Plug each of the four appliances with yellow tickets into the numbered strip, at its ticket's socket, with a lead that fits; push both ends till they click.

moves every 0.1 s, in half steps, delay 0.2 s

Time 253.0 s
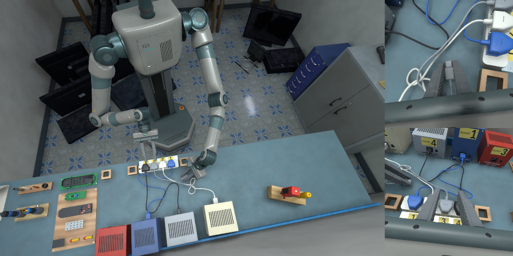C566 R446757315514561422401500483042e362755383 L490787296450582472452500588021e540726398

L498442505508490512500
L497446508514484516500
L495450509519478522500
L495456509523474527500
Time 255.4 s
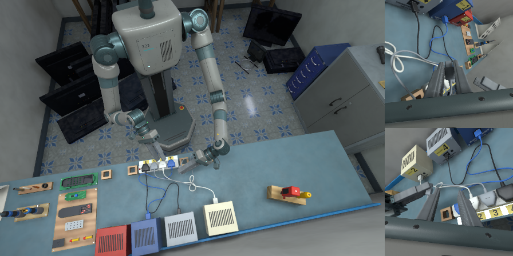C566 R463747314548561437432571519042e380763392 L486755300420543458455411494021e542739412

R533474500517514457500e547514529 L500472504526470532500
R532474498517514457500e549512530 L500470504526470532500
R531474496519514456500e550512532 L500472504527470529500
R532474498519512456500e553510533 L499472503527468529500e475528527
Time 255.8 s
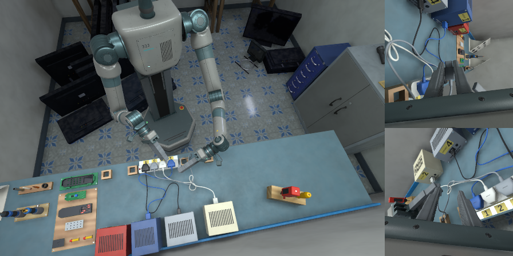C566 R468744313556556439450582530042e388765398 L486751300420537452471407477021e540743416

R532474498519512456500 L499472503525470530500
R530474499518512458500 L499474503525470530500
R528476498515512462500 L500476504522474527500
R523480498513512467500 L500480504519476522500
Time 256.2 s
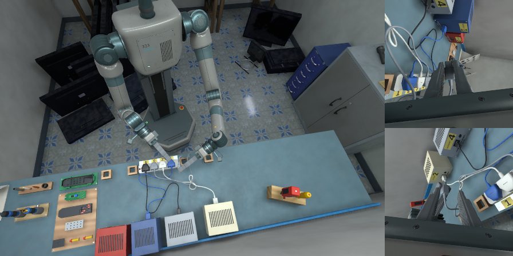C566 R473740312564548440474587542042e396767403 L486747300424531443492409460021e537748421

R517484499511508475500 L502484504515482517500
R512488501508506483500 L499488503510488511500
L499492503505494506500
R503496501
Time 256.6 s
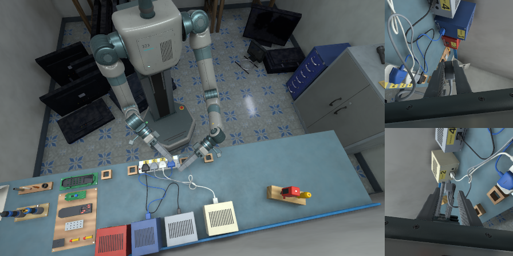C566 R477737312568542440490587549042e401767407 L486745301427529438507413452021e534750424

hold
hold
hold
hold
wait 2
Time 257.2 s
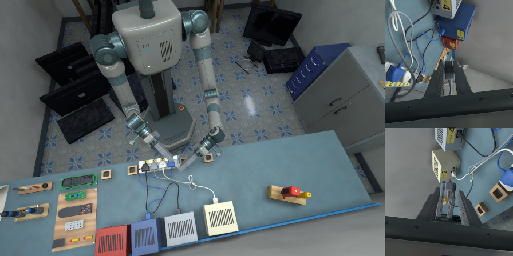C566 R477737312569541440491586550042e402768407 L486744301427529437508413451021e534751424

hold
L498498501
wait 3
R504502498499500498496
R509506491499498498500
R518512483496496497500e507500497
R526516475496496497500
R531520472496496497500
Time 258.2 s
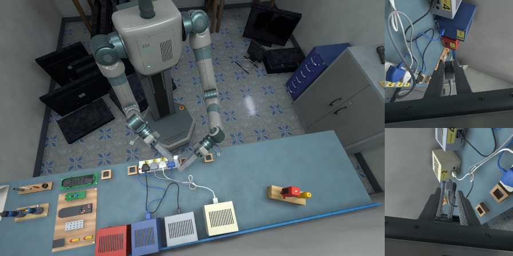C566 R478738311569541440492587549038e402767407 L486744301428529437508413451021e534751424

R534518473
R529514478
R521508484
R514506491
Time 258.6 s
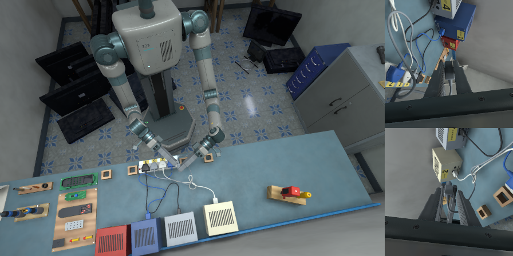C566 R483741306571539441492587548038e404767405 L486744300428529437508413451021e534751424

hold
hold
hold
R498498501500500500462
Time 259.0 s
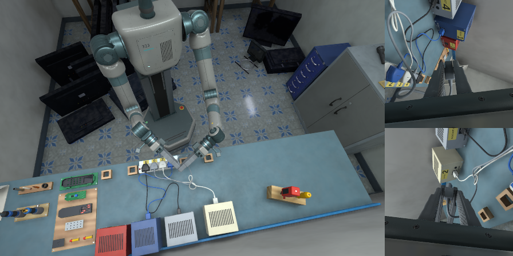C566 R485742305571539441492588548038e405767404 L486744300428529437508413451021e534751424

hold
hold
R499498503
hold
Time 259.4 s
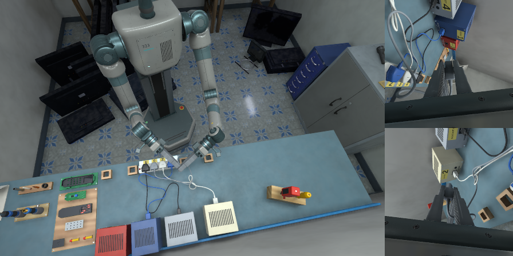C566 R485742304571539441492588548021e405767404 L486744300427529437508413451021e534751424

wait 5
L502498504500500500539
hold
hold
hold
hold
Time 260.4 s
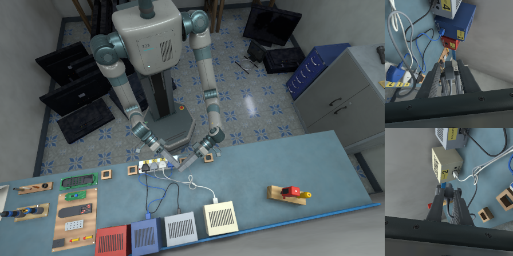C566 R485742304571539441492587548021e405767404 L486744301428529437508413451060e534751424

hold
L503496505
R499498503 L510494511
L524488522
L539482537
R501494502498500501500 L558472554
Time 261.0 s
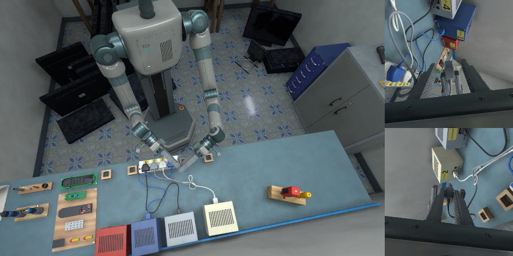C566 R485742304571539441492587548021e405767404 L487744301428529437508413451060e535751425

R502486499497500504500 L576464568
R506472493495498509500 L587454578500500500530e562502553
R511454486492496517500e527484439 L593446582e566498556
R518432476489494525500 L594440584
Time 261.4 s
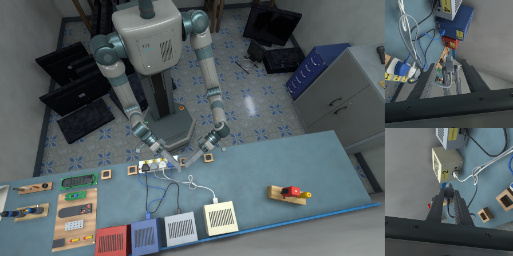C566 R485742304571539441491588547021e405767403 L497740310428529437508413451062e543752432

R523412469487494533500 L592438583
R528398465482492537500e551444357 L585442578
R529390462481492540500e555430349 L576448568
R523392460480492542500e550420351 L558458554
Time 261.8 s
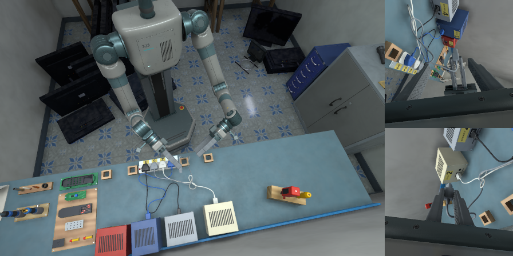C566 R488731300567545440478588541021e412761386 L512731323428529437508413451090e554750441

R514400458480492542500e538414359 L540468539
R496416458480492542500e519416374 L523480525
R476436454482490542500e497424393
R456458452482490542500 L503494505
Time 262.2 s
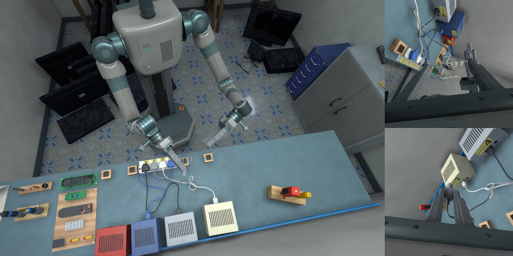C566 R492715294558553438455584530021e418749363 L521725331428529437508413451090e561748446

R435482451482490542500
R415504449480492542500
R399522448480492542500e400482465
R389532446480492542500e391488478
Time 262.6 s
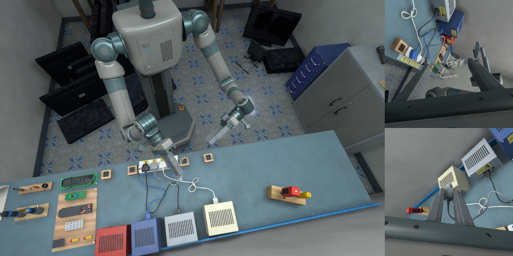C566 R486708286548558435435574519021e411740350 L522724332428529437508413451090e561748447

R384538446482490542500e384490488
R390536450483492539500e389488494
R401532458485494534500e400488498
R423524467487496528500e421490501
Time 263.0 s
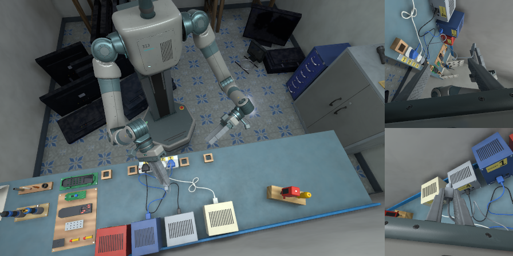C566 R466714275536561430417556506021e393738347 L522724332428529437508413451090e561748447

R445516477491496519500e445492501
R467510487495498513500
hold
R493500499
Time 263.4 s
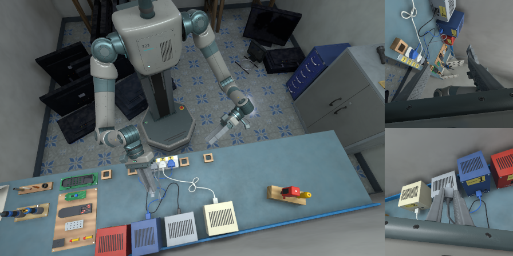C566 R456718271530561427411546501021e382736348 L522724332428529437508413451090e561748447

R496498502498500501500
hold
hold
R494504501
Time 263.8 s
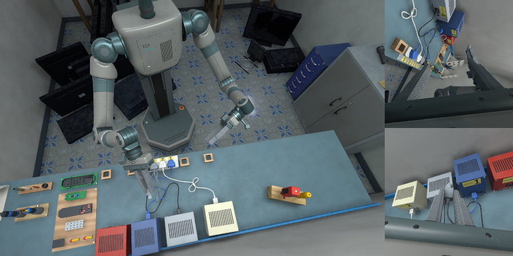C566 R455718270529561426410544501021e381736348 L522724332428529437508413451090e561748447

R488512497499498503500
R472530491499498507500
R456548485496498511500
R435568479496498515500e433512536
